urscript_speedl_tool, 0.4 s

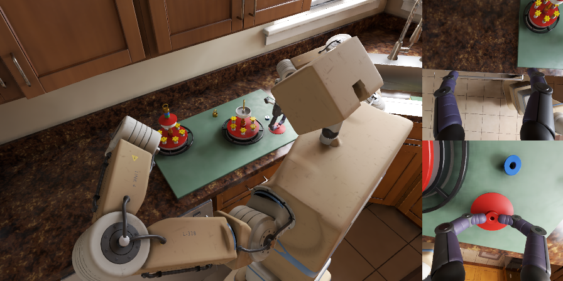R 277 897 980, 0 100 0, 72 0 70, 18, tips 0 -19 129, 0 16 130. L -264 623 495, -28 88 38, 81 0 58, 126, tips 0 75 146, 0 -74 147. Base. Camera 917, -3 70 71, 100 4 0

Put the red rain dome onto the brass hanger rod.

speedl(in_tool([0.052, -0.081, -0.187, 0.00, 0.00, 0.00]), a=5) # right
rq_move(248) # right
set_thumb([0.000, 0.000, 0.000]) # right
set_index([0.000, 0.000, 0.000]) # right
speedl(in_tool([0.000, 0.001, -0.001, 0.00, 0.00, 0.00]), a=5) # left
rq_move(0) # left
set_thumb([0.000, 0.000, 0.000]) # left
set_index([0.000, 0.000, 0.000]) # left
set_base([0.000, 0.000, 0.000])
